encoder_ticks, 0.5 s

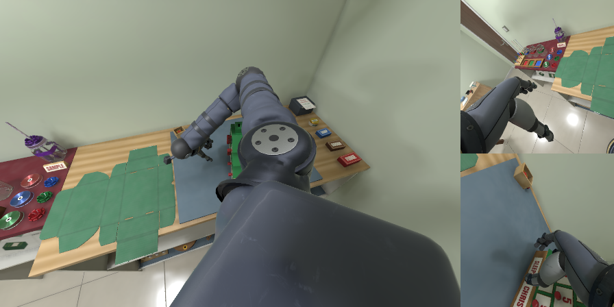R joints 76 67 -114 117 42 -101 106, 355 -445 100, -43 -29 -86, 57 -82 0, 62, tips 15 8 124, 24 85 125, 7 85 125, -10 40 66, -22 39 60. L joints 112 56 -90 130 75 -86 75, 460 181 397, 0 0 -100, -100 0 0, 96, tips 15 12 123, 21 -106 124, 4 -106 125, -13 -107 122, -28 -104 102. Torso joints 820. Base. Head -66 52. Camera 81 -68 684, 24 -56 -79, -92 -40 0
2907,2814,751,3374,2525,902,3254,62,15,8,124,24,85,125,7,85,125,-10,40,66,-22,39,60,3320,2685,1020,3526,2903,1074,2897,96,15,12,123,21,-106,124,4,-106,125,-13,-107,122,-28,-104,102,820,0,0,2048,1292,2644

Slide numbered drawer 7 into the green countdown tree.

2947,2914,832,3223,2477,1314,2995,62,15,8,124,24,86,125,6,86,125,-10,40,66,-21,39,59,3320,2684,1019,3525,2903,1075,2896,96,15,12,123,21,-106,124,4,-106,125,-13,-107,122,-28,-104,102,820,0,0,2048,1292,2644
